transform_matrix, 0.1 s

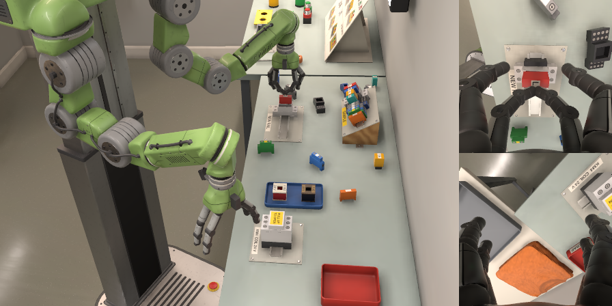R 486 -206 193, 0 0 -100, 35 94 0, 126, tips 18 -74 147, 18 74 147, -18 74 147, -18 -74 147. L 242 551 95, 1 -1 -100, 92 40 0, 67, tips 18 42 147, 18 -42 147, -18 -4 146, -18 5 146. Base. Camera 1037 -947 1142, -46 64 -62, 84 53 -7
right matrix: -0.939 0.345 0.000 0.486 0.345 0.939 -0.001 -0.206 0.000 -0.001 -1.000 0.193; gripper: 0.126; thumb: 0.018 -0.074 0.147; index: 0.018 0.074 0.147; middle: -0.018 0.074 0.147; ring: -0.018 -0.074 0.147
left matrix: -0.403 0.915 0.006 0.242 0.915 0.403 -0.014 0.551 -0.015 0.000 -1.000 0.095; gripper: 0.067; thumb: 0.018 0.042 0.147; index: 0.018 -0.042 0.147; middle: -0.018 -0.004 0.146; ring: -0.018 0.005 0.146
base: 0.000 0.000 0.000

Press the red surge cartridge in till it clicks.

right matrix: -0.939 0.345 0.001 0.486 0.345 0.939 -0.001 -0.206 -0.001 0.000 -1.000 0.193
left matrix: -0.405 0.914 0.002 0.240 0.914 0.405 -0.002 0.554 -0.003 0.001 -1.000 0.085; thumb: 0.018 0.041 0.147; middle: -0.018 0.036 0.115; ring: -0.018 -0.036 0.114
